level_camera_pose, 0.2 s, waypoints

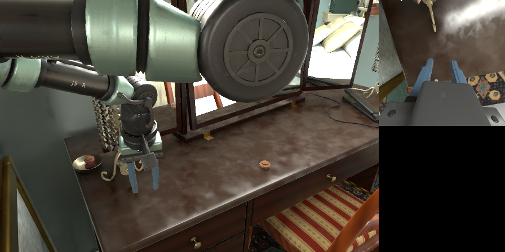R -109 401 516, -5 98 21, 97 -1 25, 35. Camera 1230, -1 44 90, 100 2 0
R473600379495598521597499525035

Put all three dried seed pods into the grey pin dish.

R485601382495598520596500526039
